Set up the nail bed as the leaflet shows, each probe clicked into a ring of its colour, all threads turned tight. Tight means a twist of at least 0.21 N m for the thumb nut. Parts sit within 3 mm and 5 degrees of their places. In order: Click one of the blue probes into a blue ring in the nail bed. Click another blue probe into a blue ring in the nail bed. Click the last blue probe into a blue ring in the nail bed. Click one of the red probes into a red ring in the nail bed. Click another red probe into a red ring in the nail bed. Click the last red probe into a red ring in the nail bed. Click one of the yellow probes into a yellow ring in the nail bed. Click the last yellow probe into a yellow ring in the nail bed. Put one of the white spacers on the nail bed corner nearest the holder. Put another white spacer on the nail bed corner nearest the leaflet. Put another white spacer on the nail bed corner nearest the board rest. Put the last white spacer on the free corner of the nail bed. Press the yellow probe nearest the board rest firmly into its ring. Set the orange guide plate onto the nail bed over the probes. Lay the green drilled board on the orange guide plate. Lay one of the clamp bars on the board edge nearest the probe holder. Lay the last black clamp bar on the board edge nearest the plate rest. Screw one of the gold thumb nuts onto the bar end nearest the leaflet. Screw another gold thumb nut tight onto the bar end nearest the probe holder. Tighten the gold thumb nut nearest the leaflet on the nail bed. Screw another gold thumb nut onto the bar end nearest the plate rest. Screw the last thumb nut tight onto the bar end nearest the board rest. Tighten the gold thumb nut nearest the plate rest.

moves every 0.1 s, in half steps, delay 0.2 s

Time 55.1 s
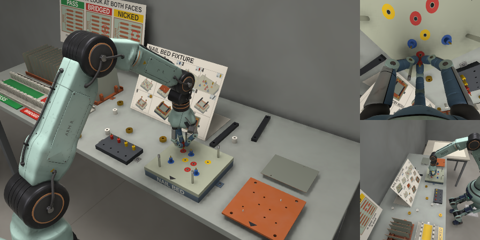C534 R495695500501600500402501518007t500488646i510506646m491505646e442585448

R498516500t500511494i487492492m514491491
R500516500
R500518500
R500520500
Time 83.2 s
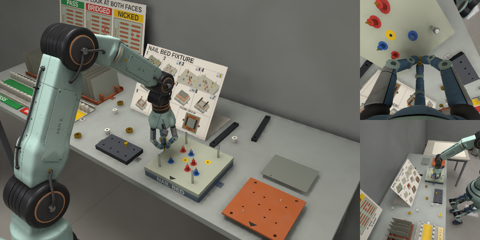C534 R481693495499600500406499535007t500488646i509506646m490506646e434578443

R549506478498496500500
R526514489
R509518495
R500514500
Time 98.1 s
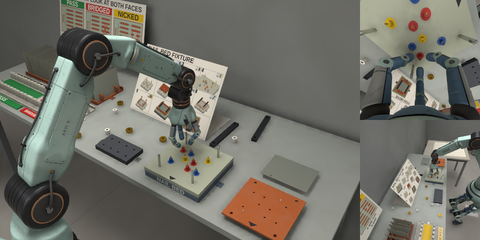C534 R493690498501600500403501526031t500477647i520512647m479512647e439582446

R408506555502494500500
R408506555500494502500
R408508555500494502500
R408508555502494502500
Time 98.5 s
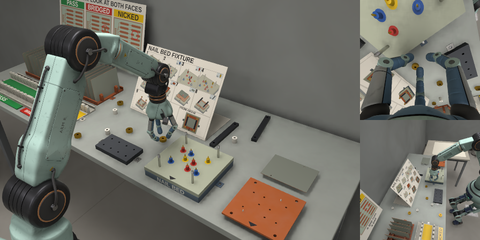C534 R473692510501600500402501522031t500477647i520511647m479512647e432581449

R408506555502494502500
R408506555500494500500
R410506555500494500500
R408508555502494502500
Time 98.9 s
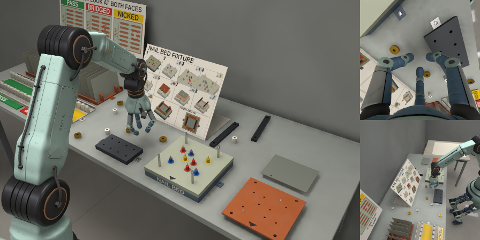C534 R453693522501600500401501517031t500477647i520511647m479512647e426583454

R408508555502494502500
R411508553502494502500
R415514552500494500500
R426526545500494500500
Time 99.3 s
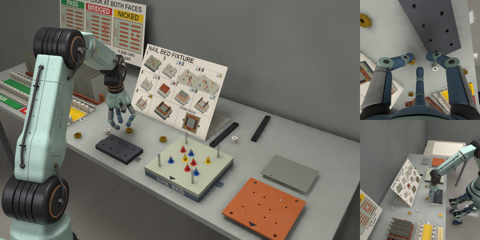C534 R433695534501600500401501513031t500477647i520511647m479512647e420586461

R450532530502494502500
R478534513
R496524501
R500512498500500500500
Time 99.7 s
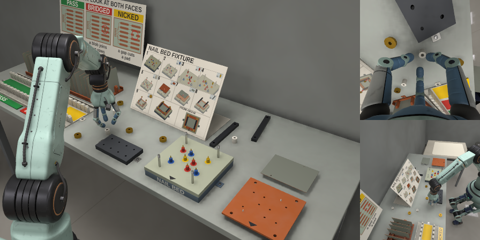C534 R418700543500600500400500508031t500477647i520511647m479512647e414592469

R502502500
hold
hold
hold
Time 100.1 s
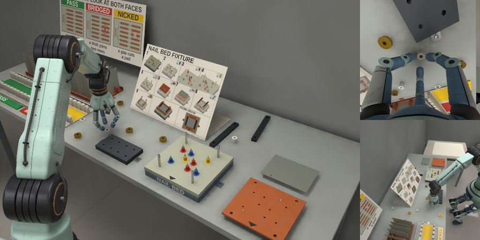C534 R417703544500600500400500508031t500477647i520511647m479512647e414594470

R498508498
R499516496
R499524496
R499526496
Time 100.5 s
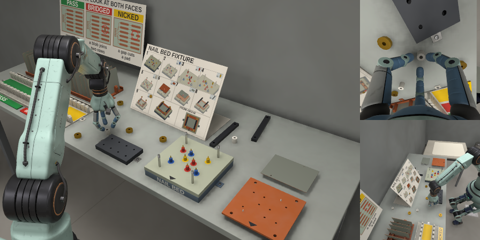C534 R417704543500600500400500508031t500477647i520511647m479512647e414594470

R498524498
R500520500
hold
hold
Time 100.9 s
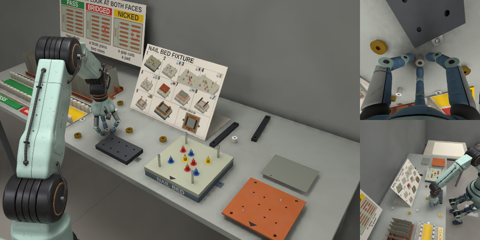C534 R417709543500600500400500508031t500477647i520511647m479512647e414596472

hold
R500500500
Rt500505500i495497500m504498500
hold
Rt500505500i495497500m504498500
Rt500505500i494497499m504497500
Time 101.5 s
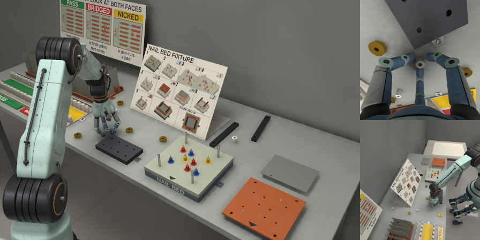C534 R417710543500600500400500508030t500477647i520511647m480512647e414596472

Rt500505500i495497499m504497500
Rt500505500i495497500m504497500
Rt500501499i498499499m502499499
Rt500505497i493496496m507497496
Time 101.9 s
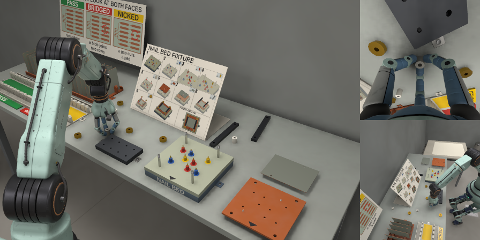C534 R417710543500600500400500508018t500484647i514508647m484509647e414596472

Rt500509495i488493492m512494493
Rt500511494i486492491m514492492
R500498500m513493493
R500486500t500510495
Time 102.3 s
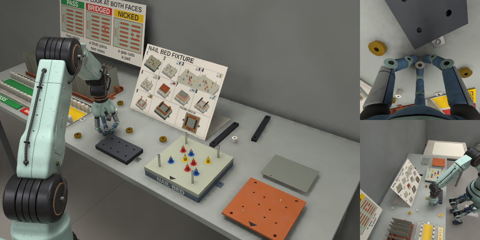C534 R417710543500600500400500508015t500485646i513507646m486508646e414596472

R502470496i487492493
R516454482
R535446462
R554452442
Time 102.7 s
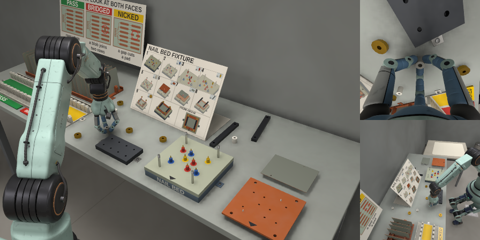C534 R417707543500600500400500508014t500485646i512507646m486508646e414595471

R565462428
R570470424
R572474422
R572474422
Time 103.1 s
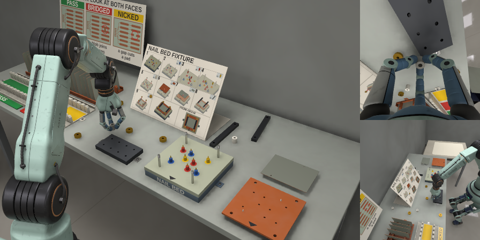C534 R427697531500600501400500508014t500485646i513507646m486508646e418585460

R570474422498500500500
R570474424
R572474422
R572474422
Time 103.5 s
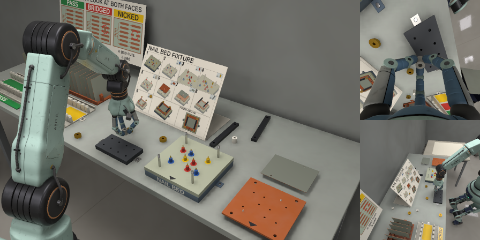C534 R443691514500600501400500508014t500485646i513507646m486508646e421577447

R570474424
R572474422
R570476422
R568480426
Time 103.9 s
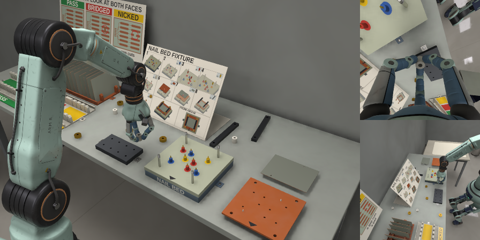C534 R458685497500600501400499508014t500485646i513507646m486508646e422572436

R561488435
R539506461t500509496i486492491
R514522486
R502518498
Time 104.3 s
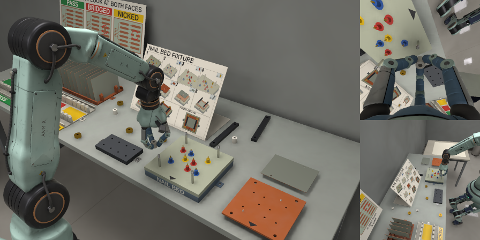C534 R473681481500600501400500508014t500485646i513507646m486508646e422570429

hold
hold
hold
hold
